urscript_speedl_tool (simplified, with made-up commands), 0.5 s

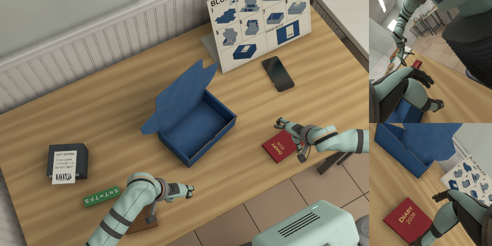R 331 1241 492, 0 100 0, -56 0 83, 81, tips 13 -19 99, 18 97 101, 3 98 101. L -38 1195 277, 0 100 0, -96 0 -29, 40, tips 13 -13 105, 18 -66 106, 4 -66 105. Base. Camera 1323, -2 91 41, 100 2 0

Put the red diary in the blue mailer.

right: speedl(in_tool([-0.004, 0.004, 0.081, 0.00, 0.00, 0.00]), a=5)
right: rq_move(0)
right: set_thumb([0.000, -0.002, 0.000])
right: set_index([-0.001, -0.002, 0.000])
right: set_middle([0.000, 0.002, -0.002])
left: speedl(in_tool([0.000, 0.000, 0.000, 0.00, 0.00, 0.00]), a=5)
left: rq_move(127)
left: set_thumb([0.000, 0.000, 0.000])
left: set_index([0.000, 0.000, 0.000])
left: set_middle([0.000, 0.000, 0.000])
set_base([0.000, 0.000, 0.000])
